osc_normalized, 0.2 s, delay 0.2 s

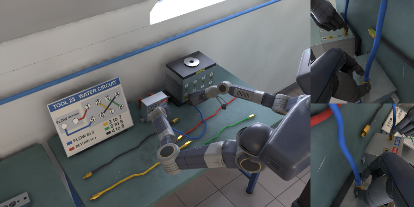R 709 -80 55, 77 -8 -63, 1 99 -12, 4, tips 16 33 124, 16 60 125, 7 45 63, -10 44 56, -22 42 51. L 710 159 82, 77 6 -64, 2 99 12, 3, tips 16 -35 124, 17 -61 126, 7 -45 63, -10 -44 55, -22 -42 50. Base. Camera -260 851 1220, 61 -43 -67, -58 -82 0

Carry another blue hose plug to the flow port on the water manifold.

[0.000, 0.000, 0.000, 0.000, 0.000, 0.000, 1.00, 0.000, 0.000, 0.000, 0.000, 0.000, 0.000, 0.000, 0.000, 0.000, 0.000, 0.000, 0.000, 0.000, 0.000, 0.000, 0.001, -0.002, 0.002, 0.000, 0.001, 0.006, 1.00, 0.000, 0.000, 0.000, 0.000, 0.000, 0.000, 0.000, 0.000, 0.000, 0.000, 0.000, 0.000, 0.000, 0.000, 0.000, 0.000, 0.000, 0.000]
